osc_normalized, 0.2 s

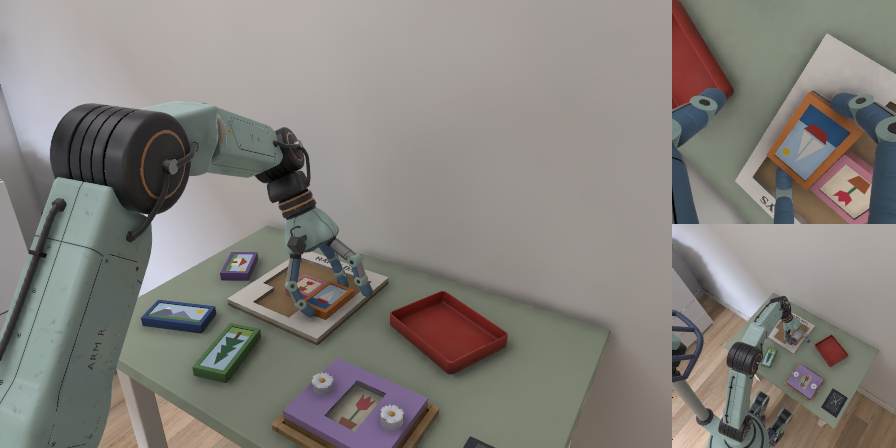R 523 9 42, -2 -46 -89, 3 89 -46, 100, tips 0 -64 147, 47 27 148, -48 28 148. Base. Camera -83 -428 534, 73 52 -44, 57 -82 -4

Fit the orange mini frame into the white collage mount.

[-0.003, 0.001, 0.005, 0.000, 0.000, 0.000, -0.57, 0.000, -0.039, 0.000, 0.043, 0.023, 0.000, -0.046, 0.024, 0.000, 0.000, 0.000, 0.000]
